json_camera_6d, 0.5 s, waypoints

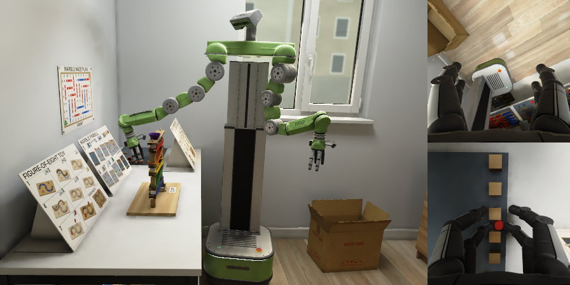R -469 106 1982, 30 92 24, 8 22 -97, 36, tips 18 -26 147, 18 25 147, -18 15 149, -18 -16 149. L 568 124 1736, -3 97 22, -49 18 -85, 126, tips 18 74 147, 18 -74 147, -18 -74 147, -18 74 147. Base. Camera 1350, 4 -97 -22
{"right": {"position": [-0.469, 0.106, 1.982], "rotation": [0.949, -0.315, 0.005, 0.079, 0.223, -0.972], "gripper": 0.036, "thumb": [0.018, -0.026, 0.147], "index": [0.018, 0.025, 0.147], "middle": [-0.018, 0.015, 0.149], "ring": [-0.018, -0.016, 0.149]}, "left": {"position": [0.568, 0.124, 1.736], "rotation": [0.870, 0.138, -0.473, -0.491, 0.175, -0.853], "gripper": 0.126, "thumb": [0.018, 0.074, 0.147], "index": [0.018, -0.074, 0.147], "middle": [-0.018, -0.074, 0.147], "ring": [-0.018, 0.074, 0.147]}, "base": [0.000, 0.000, 0.000]}

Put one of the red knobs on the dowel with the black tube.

{"right": {"position": [-0.463, 0.083, 1.970], "rotation": [0.949, -0.316, 0.005, 0.079, 0.223, -0.972], "gripper": 0.036, "thumb": [0.018, -0.026, 0.147], "index": [0.018, 0.026, 0.146], "middle": [-0.018, 0.004, 0.145], "ring": [-0.018, -0.002, 0.144]}, "left": {"position": [0.568, 0.124, 1.736], "rotation": [0.870, 0.138, -0.473, -0.491, 0.175, -0.853], "gripper": 0.126, "thumb": [0.018, 0.074, 0.147], "index": [0.018, -0.074, 0.147], "middle": [-0.018, -0.074, 0.147], "ring": [-0.018, 0.074, 0.147]}, "base": [0.000, 0.000, 0.000]}
